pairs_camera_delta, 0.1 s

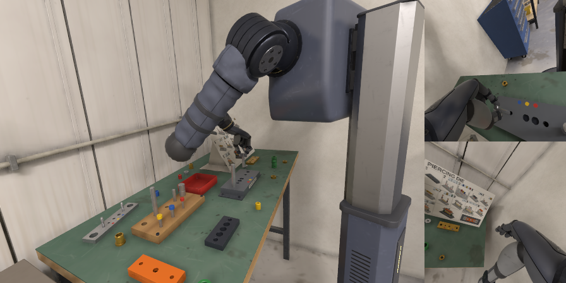R 440 -280 1098, 8 97 21, -62 -12 78, 96, tips 15 -12 123, 21 106 124, 4 106 125, -13 107 122, -28 104 102. L 138 57 901, 8 98 20, -97 12 -19, 0, tips 16 -36 124, 17 -57 125, 7 -45 62, -10 -43 56, -22 -42 51. Base. Camera 1206, -8 -97 -21

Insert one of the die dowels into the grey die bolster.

R: position x=-1 y=+0 z=-1 | L: position x=+9 y=+23 z=+10 rotation rx=+0.5 ry=-0.1 rz=-0.2 grip=+1 thumb thumb_x=+3 thumb_y=-16 thumb_z=-6 index index_x=+2 index_y=+15 index_z=-7 middle middle_x=+0 middle_y=+0 middle_z=+0 ring ring_x=+0 ring_y=+0 ring_z=+0 little little_x=+0 little_y=+0 little_z=+0 | base forward=+0 left=+0 turn_left=+0.0
